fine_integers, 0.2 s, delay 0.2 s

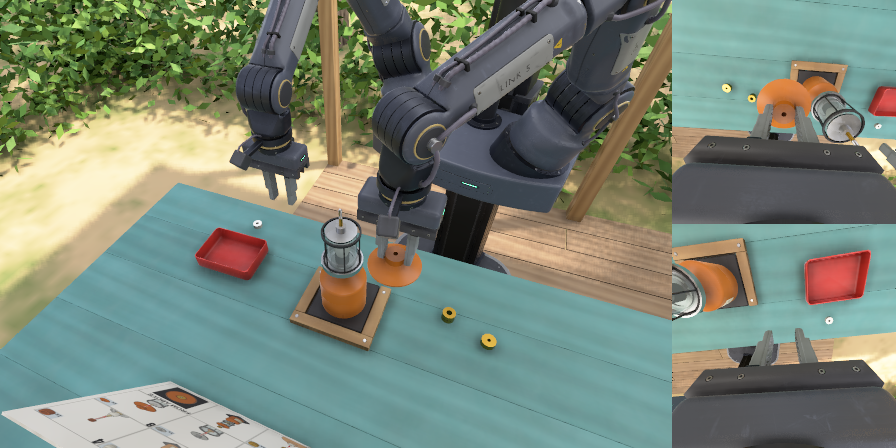R 497 -213 196, 0 -1 -100, 21 -98 1, 31. L 538 64 245, 0 0 -100, 21 -98 0, 31. Base. Camera 894 230 710, -55 -43 -72, -59 81 -4
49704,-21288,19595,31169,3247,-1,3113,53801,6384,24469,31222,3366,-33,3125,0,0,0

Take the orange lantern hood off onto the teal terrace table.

51137,-14304,26890,31197,3259,-21,3113,54011,10607,15324,31226,3384,-11,2511,2,-1,1
